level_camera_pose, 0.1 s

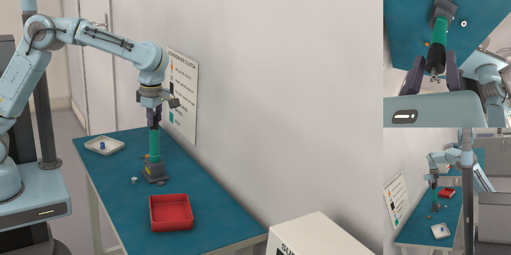R -107 469 1076, -1 100 1, -45 1 -89, 37. Base. Camera 669, 1 41 91, 100 -3 0
R473617519499600501455501411037 B500500500

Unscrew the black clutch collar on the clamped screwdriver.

R473617519499600501450501413037
